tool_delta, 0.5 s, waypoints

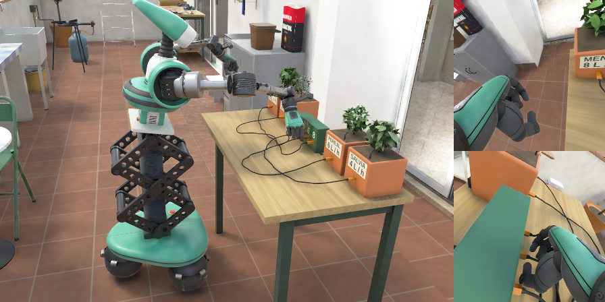R 344 722 1696, 20 98 1, 6 0 -100, 12, tips 17 28 106, 17 66 108, 6 44 74, -10 40 66, -21 39 59. L 37 566 2246, 15 98 -14, -64 -1 -77, 12, tips 18 -28 107, 17 -66 108, 7 -43 75, -10 -40 66, -21 -39 59. Base. Camera 758, 1 42 91, 100 -1 0

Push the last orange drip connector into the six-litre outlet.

R462508438500500500499t500501500i500500500m499500500r500500500l501501499 L500500500500500500501t500501499i500500501m500500499l499500500 B500500500
